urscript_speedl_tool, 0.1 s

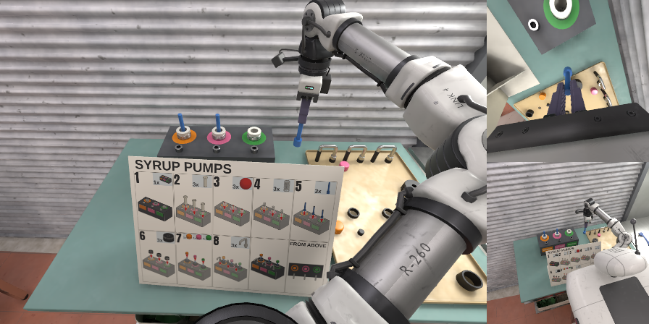R 158 327 515, 0 100 0, 27 0 96, 10. Base. Camera 566, 0 69 72, 100 0 0

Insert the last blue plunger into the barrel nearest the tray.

speedl(in_tool([0.235, 0.034, -0.042, 0.00, 0.00, 0.00]), a=5)
rq_move(254)
set_base([0.000, 0.000, 0.00])
